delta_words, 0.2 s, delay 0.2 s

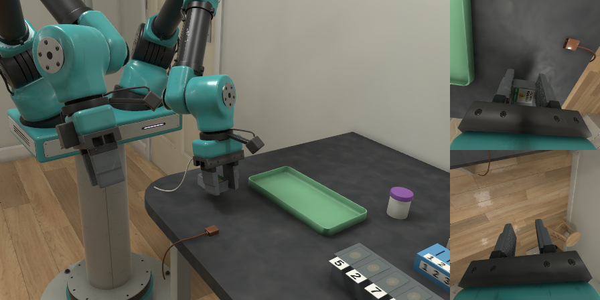R -169 307 580, 28 92 -26, 49 -37 -79, 38. L 12 429 791, 14 97 -20, -79 -1 -61, 39. Camera 478, 2 40 92, 100 -4 0

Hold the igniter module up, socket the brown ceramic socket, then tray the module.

R right 0 tipaway 0 L right 8 up 67 away 5 tipnear 13 ccw 1 tipleft 5 close 39
